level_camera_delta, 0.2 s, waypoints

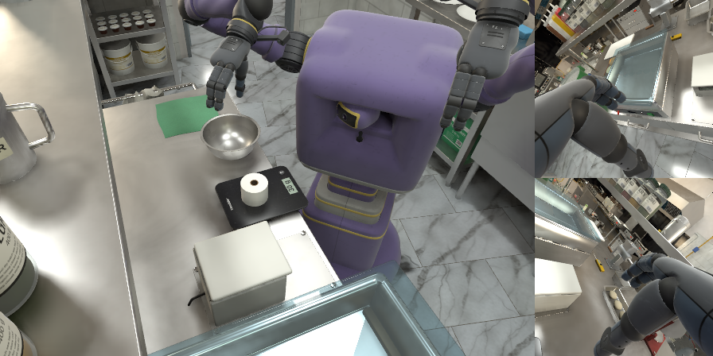R -79 448 666, -17 94 -28, -42 -33 -85, 83, tips 17 -11 104, 26 92 107, 7 92 107. L 291 340 495, 0 100 0, 39 0 92, 83, tips 17 11 104, 26 -92 107, 7 -92 107. Camera 798, 0 72 70, 100 0 0

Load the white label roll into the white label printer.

R529529464490502505500t500500500i500500500m500500500 L500501500
